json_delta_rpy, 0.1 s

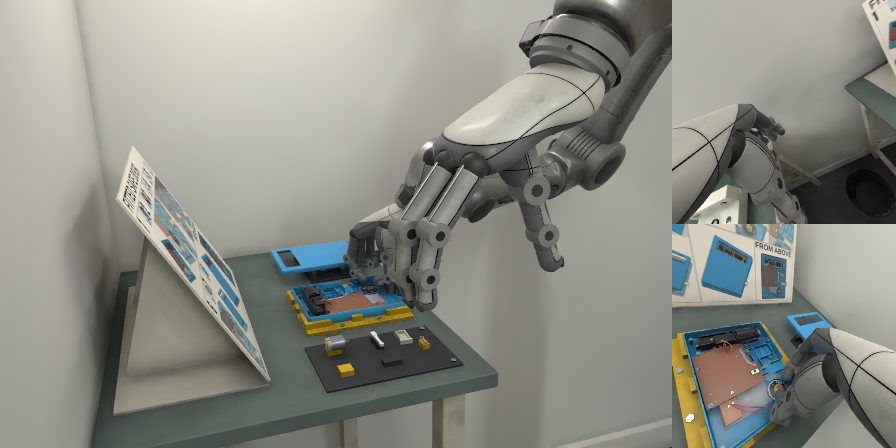R 520 -457 25, 15 12 -98, 49 -87 -3, 5, tips 17 35 122, 18 66 124, 7 47 80, -11 44 71. L 673 49 252, 0 0 -100, -100 0 0, 104, tips 9 10 133, 25 -112 135, 6 -113 135, -11 -113 131. Base. Camera 924 383 410, -36 -89 -29, -92 39 -4

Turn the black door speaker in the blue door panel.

{"right": {"position": {"x": 0.0, "y": 0.3, "z": -1.4}, "rotation": {"roll": 0.1, "pitch": -0.1, "yaw": -2.6}, "grip": 0.06}}
